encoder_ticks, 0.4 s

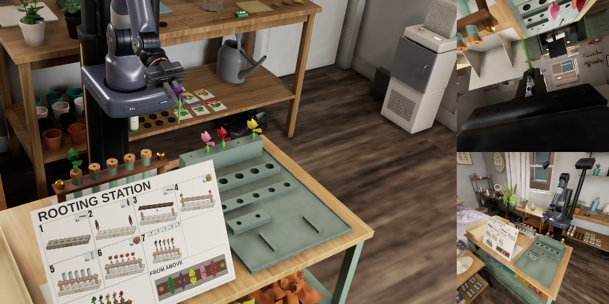R joints 7 13 131 -14 -33 9, 490 -26 242, 93 1 -37, -1 100 0, 11. Torso joints 477. Base. Camera 1667 -667 1019, -67 47 -58, 52 85 8
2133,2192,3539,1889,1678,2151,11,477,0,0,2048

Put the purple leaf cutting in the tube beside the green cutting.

2297,2193,3532,1625,1641,2311,0,477,0,0,2048
